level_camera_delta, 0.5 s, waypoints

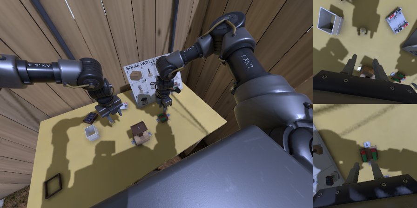R 40 534 406, 0 100 0, 49 0 -87, 34. L -225 490 312, 0 100 0, 71 0 71, 47. Base. Camera 621, 0 77 64, 100 0 0

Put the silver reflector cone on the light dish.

R500500500 L427555535501487500500 B500500500
